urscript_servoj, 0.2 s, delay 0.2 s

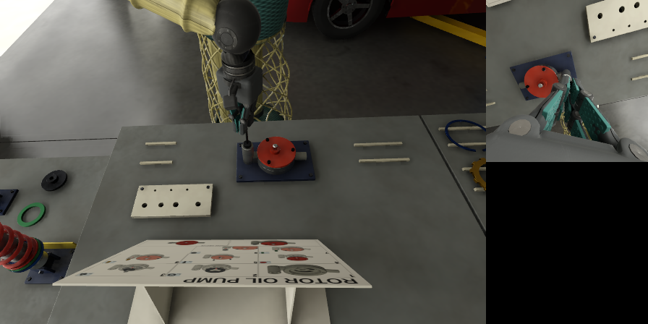R joints 132 52 42 113 -71 -70 102, 675 -312 179, -1 1 -100, -83 -56 0, 4. Torso joints 667. Base. Camera 1091 -475 632, -55 20 -81, 42 91 -6
servoj([2.3110, 0.9141, 0.7296, 1.9671, -1.2309, -1.2272, 1.7789])
rq_move(246)
set_torso([0.667])
set_base([0.000, 0.000, 0.0000])

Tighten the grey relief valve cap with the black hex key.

servoj([2.2745, 0.9334, 0.7673, 1.9298, -1.1873, -1.2504, 1.5916])
rq_move(254)
set_base([0.000, 0.000, -0.0004])
